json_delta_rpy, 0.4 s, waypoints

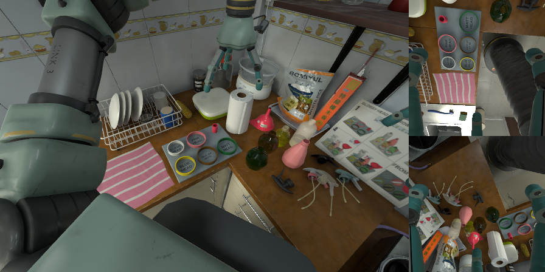R 385 -239 463, 0 0 -100, 0 100 0, 142, tips 0 -82 147, 71 41 147, -71 41 147. L 506 147 442, 0 0 -100, 0 -100 0, 142, tips 0 82 147, 71 -41 147, -71 -41 147. Base. Head 26 49. Camera 97 32 671, 59 29 -75, 44 -90 0

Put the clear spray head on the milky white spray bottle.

{"right": {"position": {"x": 0.0, "y": 0.0, "z": 0.1}, "rotation": {"roll": 0.0, "pitch": -0.1, "yaw": 0.0}}, "left": {"position": {"x": -0.1, "y": -0.2, "z": 0.0}, "rotation": {"roll": 0.0, "pitch": 0.0, "yaw": -0.1}}, "base": {"forward": 40.7, "left": -9.5, "turn_left": 9.4}}
